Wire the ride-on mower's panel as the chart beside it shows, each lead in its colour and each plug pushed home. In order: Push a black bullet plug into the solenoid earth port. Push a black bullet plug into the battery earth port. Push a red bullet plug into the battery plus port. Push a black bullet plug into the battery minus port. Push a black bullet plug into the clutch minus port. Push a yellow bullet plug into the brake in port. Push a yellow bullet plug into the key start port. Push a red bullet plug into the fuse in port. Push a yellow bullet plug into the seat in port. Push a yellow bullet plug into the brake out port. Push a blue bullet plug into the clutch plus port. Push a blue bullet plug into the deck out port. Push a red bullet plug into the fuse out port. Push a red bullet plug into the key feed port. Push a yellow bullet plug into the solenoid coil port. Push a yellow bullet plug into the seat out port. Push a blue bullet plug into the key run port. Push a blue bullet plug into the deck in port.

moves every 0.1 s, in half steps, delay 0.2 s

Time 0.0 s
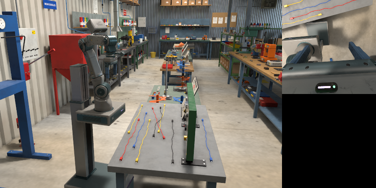C516 R449586651501600500470500405110e395538719

hold
B496500496
B487500487
B474501474
B461501462
R494498501 B450502452
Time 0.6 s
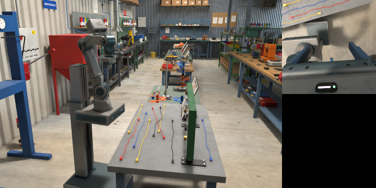C516 R439587651500600500465500406110e390538721

B442503445
R497500500 B438504439
B436504440
B437503442
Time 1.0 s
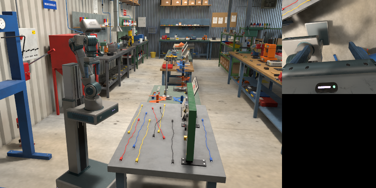C516 R401587656500600499450500413110e367538733

B442503447
B450502452
B459502461
B471501473
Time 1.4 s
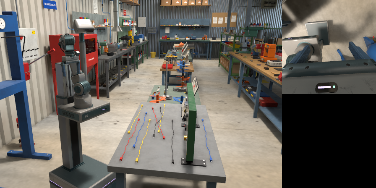C516 R368586667501600499437500422110e345538749

R503500500 B484501486
B498500494
B508500487
B517500471
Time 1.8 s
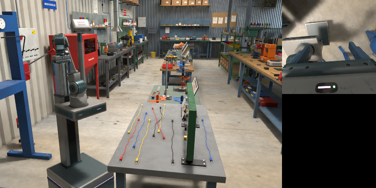C516 R361586670501600499434500425110e339538755

B524499454
B531499441
B535498432
R498500499 B539498426
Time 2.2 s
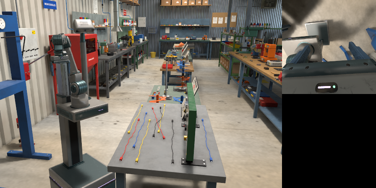C516 R358586663500600499426500433110e345538750

B540497423
B540497425
B537497430
B533498439
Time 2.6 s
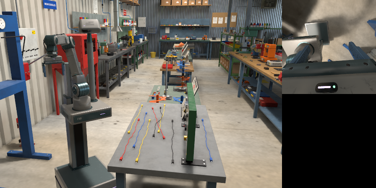C516 R349586652500600499413500450110e355538740

R500500500 B528498449
B521499463
B512499478
B505499495
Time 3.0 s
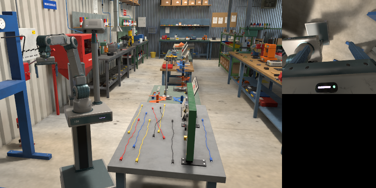C516 R341587645500600499406500465110e361538731

R500498503 B504500509
B508500524
B514500539
R502502497 B519500551
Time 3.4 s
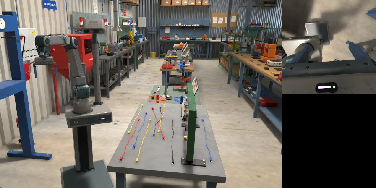C516 R343586643500600499407500463110e362538728

B523501561
R503500500 B526501570
B528502575
B529502578
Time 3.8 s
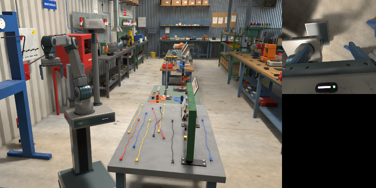C516 R365587628500600499416500446110e366538717

B529502578
B528502574
B526502568
B523501559
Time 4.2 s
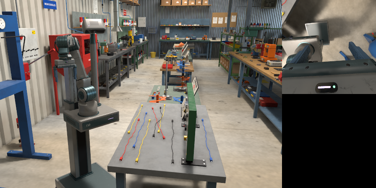C516 R392587617500600499430500429110e373538704

B518501548
B513501535
B508500521
R497500500
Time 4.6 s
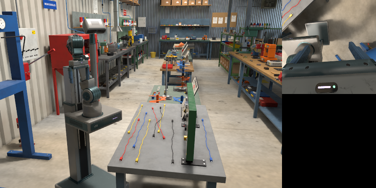C516 R408587614500600499439500420110e380538697

hold
hold
hold
hold
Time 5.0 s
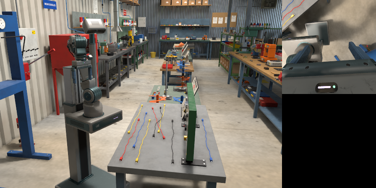C516 R409587613500600499440500420110e380538696

hold
R527518491498500496496
R557536478495502494490
R583552467493506492500
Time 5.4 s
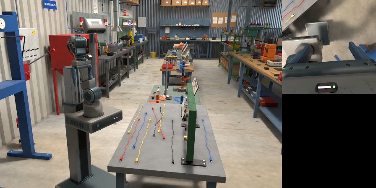C516 R411588613502600499440500420106e381538696

R596558463491508488494
R600560461490510487500
R601560459488512489493
R603560460488514489500
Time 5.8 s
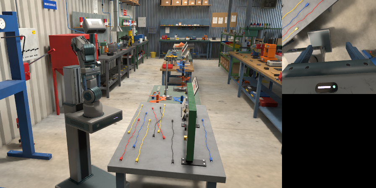C516 R430600605508599493436500423094e391535690

R605560461488516489494
R603562460488516489500
R603562460488516489493
R603562460488516489500
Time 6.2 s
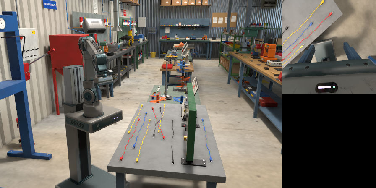C516 R455614595515597483427499432074e408534683

R603562460487516488494
R603562460486516489500
R602564462486516489494e595526474
R603564460486514489500
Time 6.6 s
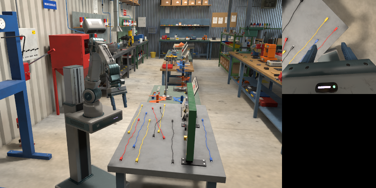C516 R476627587519594472419499441062e427537677

R603562460487514490493
R601562459486516492500
R603562460484516491494
R603560463484516491500
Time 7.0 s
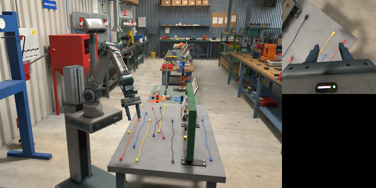C516 R495639579521590463414499449055e448546671

R605560461486516492494
R605562461486514492500
R603564460485516494500
R602564462489516494500
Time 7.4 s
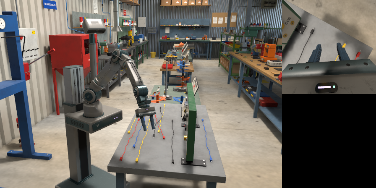C516 R517652571521585451408500460043e468560668

R601568463494514498500
R588570467497514498500
R573570473498512499497
R551562483498508499500e540588487
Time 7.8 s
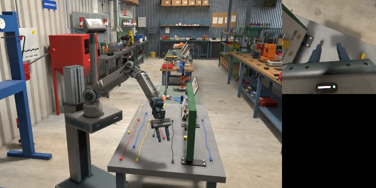C516 R538667563517582445404500471043e487583665

R527552491
R510530497
hold
R500500500500500500500
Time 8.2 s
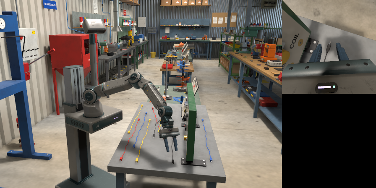C516 R545677561515581444403500474040e492597663

hold
R500500500
hold
hold
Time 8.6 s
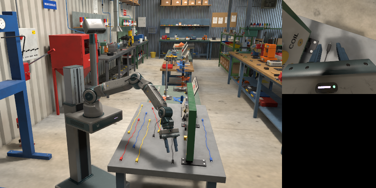C516 R545677561515581444403500474040e492597663

hold
R498516496500502500500
R496534495500504500500
R498546493500504500500
R499544494
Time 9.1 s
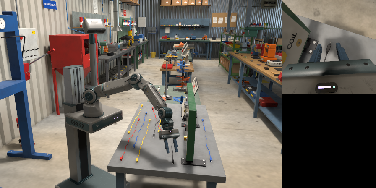C516 R544682560514582444403500476040e493599662

R500546497500502500500
R500544500
R500536500
R499522502
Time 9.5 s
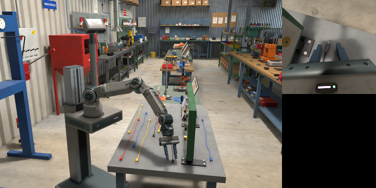C516 R544691560513582444403500477040e494606661

R500510500
hold
hold
R499506502500500500460
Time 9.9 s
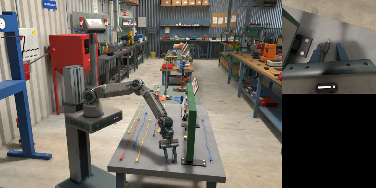C516 R544693559513581443403500477040e495607660

hold
hold
R503506500
hold
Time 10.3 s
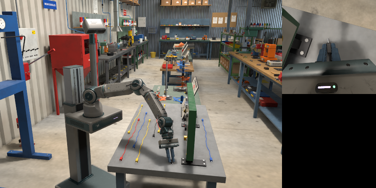C516 R544693560513581443403500477012e495607661

hold
R499482502502496501500
R495456506502492501500
R497426518500478500500
R504418528500462500500
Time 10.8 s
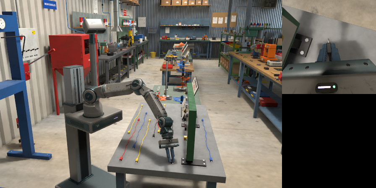C516 R544691560514581444403500475012e494603661

R509426534503452500500
R512442534503450500500
R515456534500448500500
R515468534500448500500
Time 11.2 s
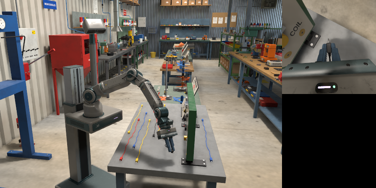C516 R545675566529582450414500449012e482581657

R512482534500448500500
R511496531503448500500
R511510531503448500500
R511520528501448498500
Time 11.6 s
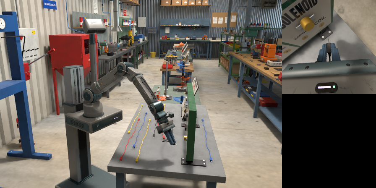C516 R548669573545582464439498421012e468573645

R513524530501448498500
R516524525503452500500
R525518514502468501500
R532512504500484500500
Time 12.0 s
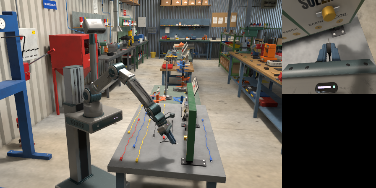C516 R551674580556582486477499403012e459577630

R523506503
hold
hold
hold
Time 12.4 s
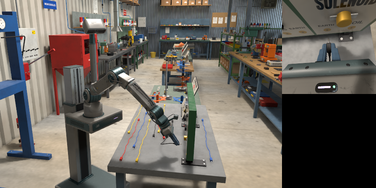C516 R555675581556582490484499401012e461581629

hold
R506500499
R508500499
R511500498
R511500498
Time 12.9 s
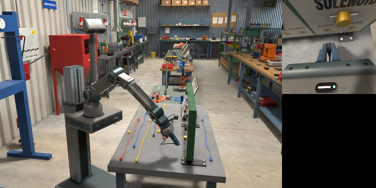C516 R556675581556582490483499401012e461581629

R511498498
R513500500
R512500501
R511500498
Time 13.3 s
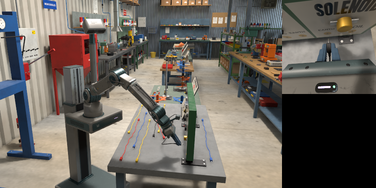C516 R558675580556582490483499401012e463583629

R510500497
R510500497
R511498498
R511500498
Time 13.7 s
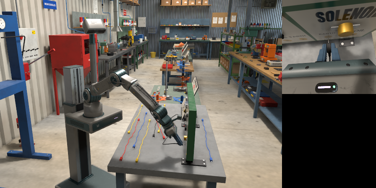C516 R561675580556582490483499401012e465584630

R514500498
R518502496
R501502498500500500500
R492504501
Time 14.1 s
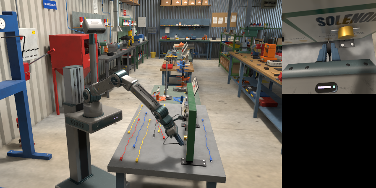C516 R562675580556582490484499401012e466586630

R492504501500500500500
hold
hold
hold
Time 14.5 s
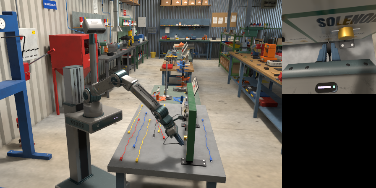C516 R562675580557582490484499401012e465585630

R490504503
R481504505500498500500
R483500502
hold
hold
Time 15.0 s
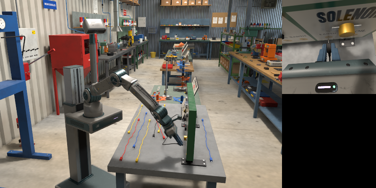C516 R559675581557582490485499401012e463583629

hold
hold
hold
R504498501500500497500
